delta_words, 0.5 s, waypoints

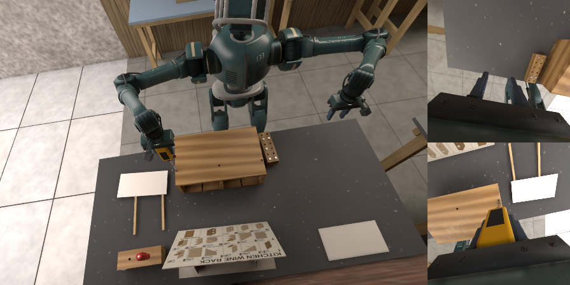R -253 759 383, 0 100 0, -99 0 -12, 42. L 444 788 536, 0 100 0, -99 0 -11, 44. Base. Camera 1105, -7 87 48, 100 8 0

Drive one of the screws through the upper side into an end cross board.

R down 17 close 10 L right 0 B500500500
